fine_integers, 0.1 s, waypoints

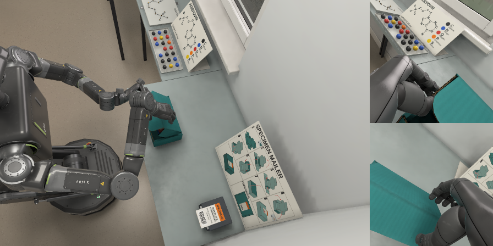R 528 -65 210, -16 3 -99, 99 -3 -16, 69, tips 15 5 124, 21 89 126, 4 89 126, -13 90 122, -27 90 109. L 527 104 127, 82 -37 -43, -41 -91 0, 0, tips 16 -35 124, 21 -50 125, 5 -49 124, -13 -55 121, -27 -49 109. Base. Camera 394 -531 1200, 22 37 -90, 95 -31 10
52850,-6456,21033,-21652,-20886,1428,6875,1497,513,12423,2110,8863,12568,363,8913,12556,-1270,8972,12152,-2718,9030,10879,52723,10392,12696,24259,-5233,15304,11,1557,-3454,12414,2139,-5001,12543,503,-4929,12445,-1258,-5535,12087,-2732,-4879,10902,0,0,0

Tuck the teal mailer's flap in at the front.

52763,-4193,20618,-21382,-21217,1851,6993,1497,413,12423,2105,8851,12566,370,8872,12557,-1264,8921,12150,-2749,9170,10884,52765,10461,12357,24291,-5288,15236,0,1301,-4771,11955,2073,-4526,12355,432,-4837,12358,-1258,-5519,12080,-2737,-4874,10902,-22,2,-5
